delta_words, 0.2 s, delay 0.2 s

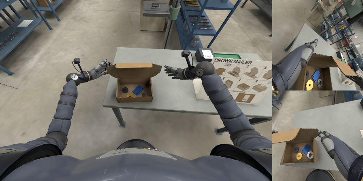R 159 502 383, -74 67 -12, 24 42 88, 30, tips 56 104 75, 27 144 97, 4 153 102, -18 144 98, -39 123 85. L -153 512 461, 98 18 5, 11 -33 -94, 28, tips 56 -104 74, 26 -140 101, 5 -153 103, -18 -145 97, -39 -121 88. Base. Head 0 59. Camera 1503, 0 85 52, 100 0 0

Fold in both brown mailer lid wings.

R left 19 down 5 away 68 tipaway 9 cw 3 tipleft 24 close 1t500500500i500499500m500500500r500501500 L right 0 open 1t500500500i500497496m500500500l500497496 B500500500 E500500
